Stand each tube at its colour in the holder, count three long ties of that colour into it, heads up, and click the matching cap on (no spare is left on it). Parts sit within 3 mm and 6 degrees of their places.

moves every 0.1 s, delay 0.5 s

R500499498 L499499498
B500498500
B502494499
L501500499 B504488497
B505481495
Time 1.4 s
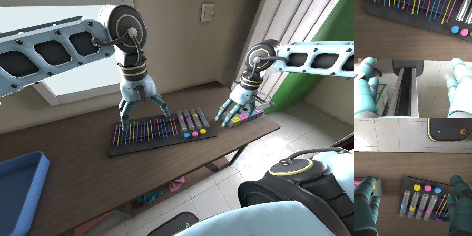C545 R557582334500600500410500456112t519434631i519566631m481566631r481434631e607517277 L476565316500600500590500544112t519566631i519434631m481434631r481566631e422523264 E474545

R501501501 B507474494
B509469493
B510463491
B511458490
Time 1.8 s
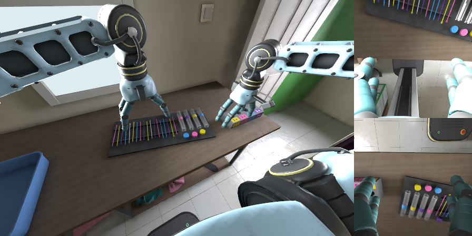C545 R557581334500600500410500456112t519434631i519566631m481566631r481434631e607517277 L476565316500600500590500544112t519566631i519434631m481434631r481566631e422523264 E474545

B513453489
B514449488
B515446487
B516443486
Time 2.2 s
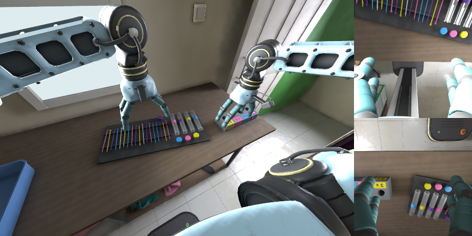C545 R557582334500600500410500456112t519434631i519566631m481566631r481434631e606517276 L477565316500600500590500544112t519566631i519434631m481434631r481566631e420523263 E474545

B516440486
B517437485
B517436485
B517436485
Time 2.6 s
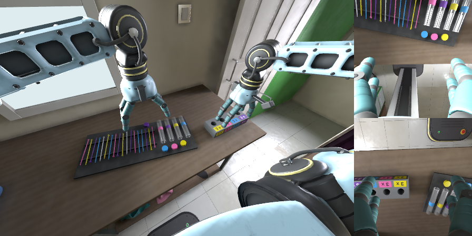C545 R557582334500600500410500456112t519434631i519566631m481566631r481434631e605517276 L477565316500600500590500544112t519566631i519434631m481434631r481566631e420523262 E474545

B517436485
B517437485
B517438486
B517441486
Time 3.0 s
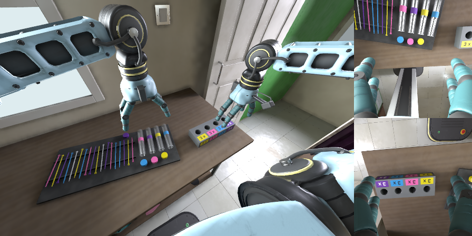C545 R557582334500600500410500456112t519434631i519566631m481566631r481434631e605517275 L477565316500600500590500544112t519566631i519434631m481434631r481566631e419523261 E474545

B516443486
B514446487
B513450488
B513455489
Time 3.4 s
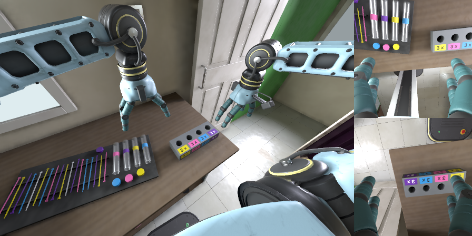C545 R557582334500600500410500456112t519434631i519566631m481566631r481434631e604517275 L476565316500600500590500544112t519566631i519434631m481434631r481566631e419523261 E474545

B512459490
B510464492
B508470493
B506477495
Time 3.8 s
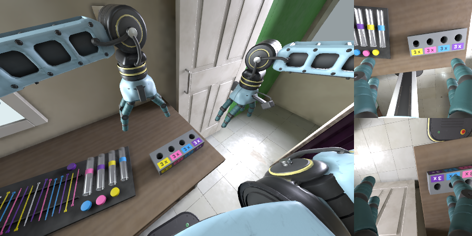C546 R557582334500600500410500456112t519434631i519566631m481566631r481434631e607517276 L476565316500600500590501544112t519566631i519434631m481434631r481566631e421523263 E474545

B505483496
B503489497
B501495499
hold
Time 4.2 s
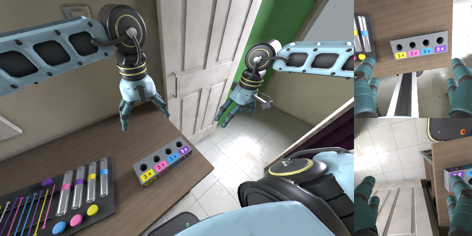C546 R557582334500600500410500456112t519434631i519566631m481566631r481434631e605517275 L476565316500600500590501544112t519566631i519434631m481434631r481566631e420523262 E474545

hold
hold
hold
hold
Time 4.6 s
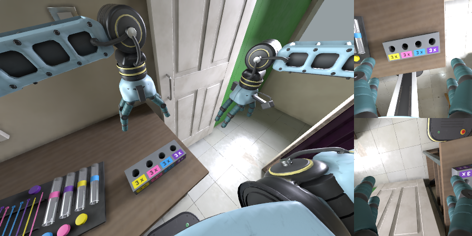C546 R557582333500600500410500456112t519434631i519566631m481566631r481434631e607517276 L476565316500600500590501544112t519566631i519434631m481434631r481566631e421523264 E474545

hold
hold
hold
E506501
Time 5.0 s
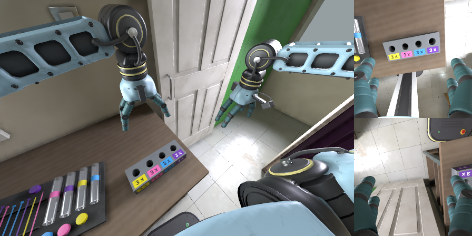C545 R557582334500600500410500456112t519434631i519566631m481566631r481434631e608517277 L476565316500600500590500544112t519566631i519434631m481434631r481566631e422523264 E474545

E528504
E560510
E594515
E621519
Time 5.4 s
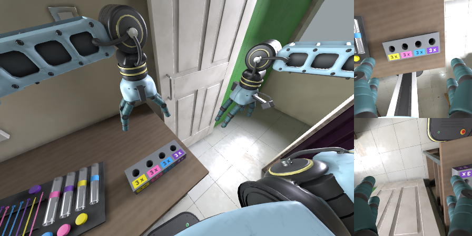C545 R557582334500600500410500456112t519434631i519566631m481566631r481434631e607517277 L476565316500600500590500544112t519566631i519434631m481434631r481566631e422523264 E474545

E634521
E631521
E613518
E581513
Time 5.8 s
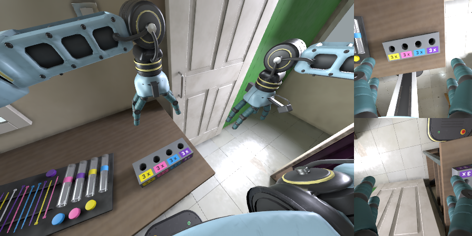C546 R567581328500600500406500465112t519434631i519566631m481566631r481434631e611517267 L485565318500600500594500535112t519566631i519434631m481434631r481566631e425522272 E480546

hold
hold
hold
hold
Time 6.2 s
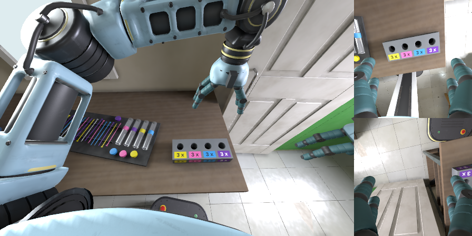C552 R610580276500600500403500523112t519434631i519566631m481566631r481434631e613515200 L537563314500600500597500477112t519566631i519434631m481434631r481566631e462521308 E514551

hold
hold
hold
L499498499t500489500i500511500m500511500r500489500
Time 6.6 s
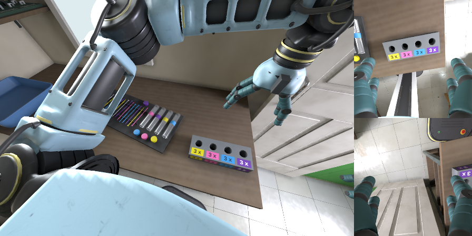C554 R617579252500600500410500543112t519434631i519566631m481566631r481434631e604514177 L554563305500600500590500457112t519566631i519434631m481434631r481566631e479520315 E526553

L499497499t500488500i500512500m500512500r500488500
Lt500489500i500511500m500511500r500488500
L498498500t500489499i500510499m500510499r500489499
Lt500489500i500511500m500511500r500489500
Lt500488500i500511500m500511500r500489500
Lt500488500i500512500m500512500r500488500
Lt500488500i500511500m500511500r500488500
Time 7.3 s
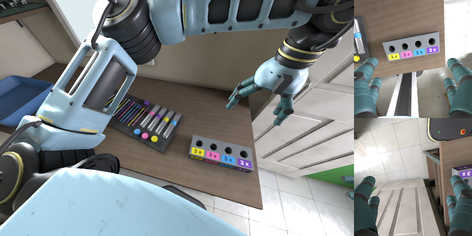C554 R617579252500600500410500544112t519434631i519566631m481566631r481434631e603514177 L554562304499600500590500456100t519558632i519441632m481441632r481559632e479520315 E526553

Lt500488500i500511500m500511500r500488500
L498499499t500488500i500512500m500512500r500488500
L497499499t500495500i500512500m500512500r500488500
Lt500495500i500505500m500505500r500495500
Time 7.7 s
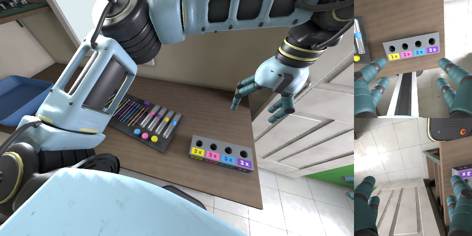C554 R617579252500600500410500544112t519434631i519566631m481566631r481434631e603514177 L554562305500600500590500456076t519545631i519453631m481453631r481547631e479520315 E526553

Lt500497500i500505500m500505500r500495500
Lt500496499i500504499m500504499r500496499
Lt500492498i500512497m500512497r500488497
Lt500498499i500504499m500504499r500496499
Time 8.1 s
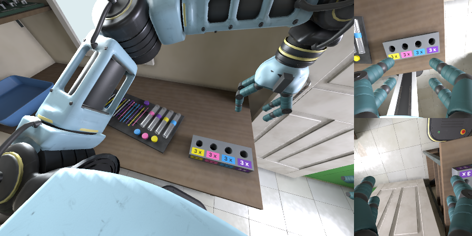C554 R617579252500600500410500544112t519434631i519566631m481566631r481434631e603514177 L554562305500600500590500456049t519531631i519465631m481465631r481533631e479520315 E526553

L498500500500499500500t500501500i500500501m500500501r500501500
L496502504500495499500t500504501i500496501m500496501
L492505513500487499500i500497501m500497501r500504501
L485510525499477498500e483510514
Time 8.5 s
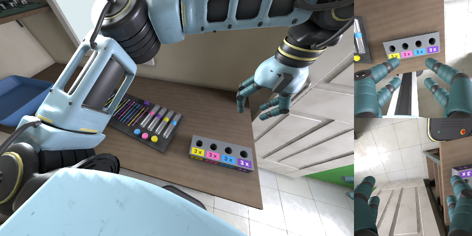C554 R617579252500600500410500544112t519434631i519566631m481566631r481434631e603514177 L553562305500600500590500456037t519526631i519473631m481473631r481526631e479520315 E526553

L478516536499467497500e474517520
L470524545498457497500e464523524
L462531551497447497500e456526524
L452539555496439498500e447530523
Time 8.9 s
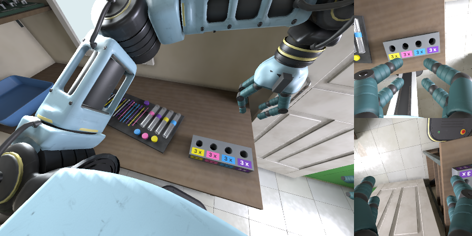C554 R617579252500600500410500544112t519434631i519566631m481566631r481434631e603514177 L553562305500600500591500458031t519524630i519476631m481476631r481523630e478520316 E526553

L443547554496432498500e439534519
L434554551496427500500e433537513
L427558544496423501500e429538505
L421560536495422502500e429539497
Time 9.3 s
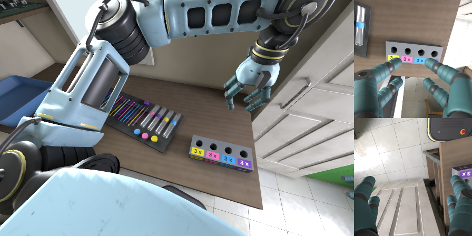C554 R617579252500600500410500544112t519434631i519566631m481566631r481434631e603514177 L547567316503600499600497492034t519525631i519475631m481475631r481525631e470524322 E526553

L417561525495423502500e429535488
L417559515496425503500e430531480
L419554505497428504500e436524473
L424547497497434504500e444520469
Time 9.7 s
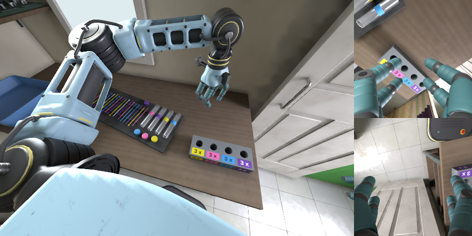C554 R617579252500600500410500544112t519434631i519566631m481566631r481434631e603514177 L530582334507600498577496564034t519525631i519475631m481475631r481525631e449536328 E526553

L432540491497441504500
L441532488498449504500
L452525487499458504500
L464518489500468503500
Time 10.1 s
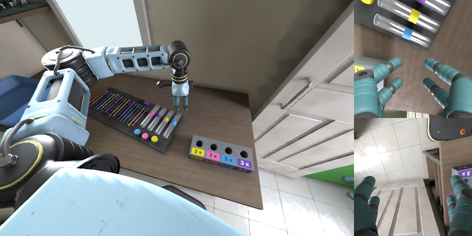C554 R618579252500600500410500544112t519434631i519566631m481566631r481434631e604514177 L506601344507600499506501600034t519525631i519475631m481475631r481525631e424548325 E526553

L476511491500479503500
L487505495
L495502497499496501500
hold
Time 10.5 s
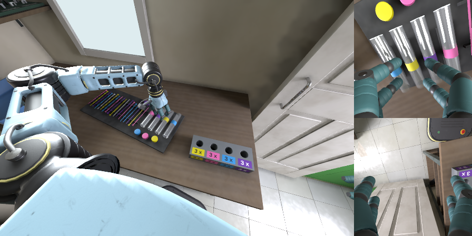C554 R618579252500600500410500544112t519434631i519566631m481566631r481434631e604514177 L478618343503600500429502571034t519525631i519475631m481475631r481525631e406554314 E526553

hold
hold
hold
hold
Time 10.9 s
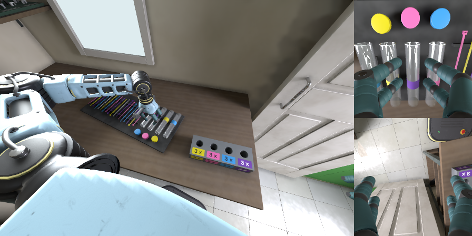C554 R618579252500600500410500544112t519434631i519566631m481566631r481434631e604514177 L468623340500600500411500546034t519525631i519475631m481475631r481525631e400554308 E526553

L500499500
L501499500
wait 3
L499503498501500500500
L499508497
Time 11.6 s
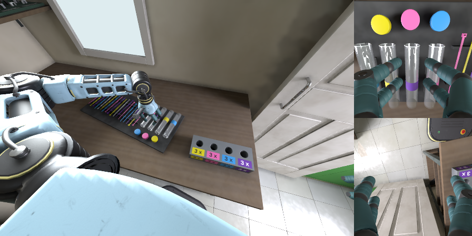C554 R618579252500600500410500544112t519434631i519566631m481566631r481434631e604514177 L468624340500600500411500545034t519525631i519475631m481475631r481525631e400554308 E526553

L499514497
L500519497
L499521498
L500520498
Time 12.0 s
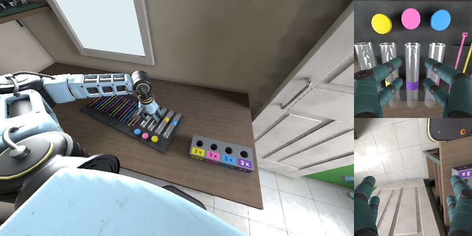C554 R618579252500600500410500544112t519434631i519566631m481566631r481434631e604514177 L468623340500600500411500545034t519525631i519475631m481475631r481525631e400554309 E526553

L499515499
L500510499
hold
Lt500495500i500505500m500505500r500495500
